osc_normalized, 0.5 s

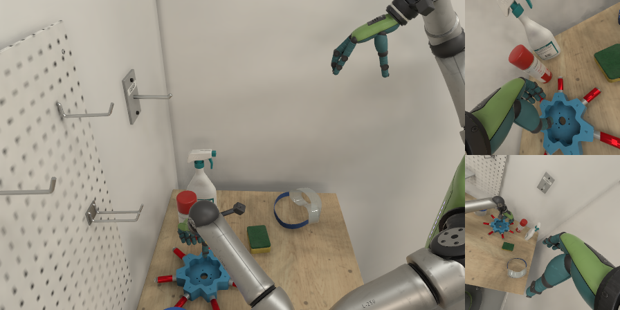R 391 0 579, 0 0 -100, 91 42 0, 96, tips 15 -12 123, 21 106 124, 4 106 125, -13 107 122, -28 104 102. L 634 363 107, -6 6 -100, -87 48 8, 46, tips 15 -16 124, 21 -77 126, 4 -78 125, -12 -78 122, -27 -80 109. Camera 131 860 888, 51 -66 -55, -79 -61 -1

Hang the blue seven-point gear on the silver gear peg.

[0.000, 0.000, 0.000, 0.000, 0.000, 0.000, -1.00, 0.000, 0.000, 0.000, 0.000, 0.000, 0.000, 0.000, 0.000, 0.000, 0.000, 0.000, 0.000, 0.000, 0.000, 0.000, 0.141, -0.035, -0.102, 0.051, 0.063, -0.034, 0.04, 0.000, 0.000, 0.000, 0.000, 0.000, 0.000, 0.000, 0.000, 0.000, 0.000, 0.000, 0.000, 0.000, 0.000, 0.000]
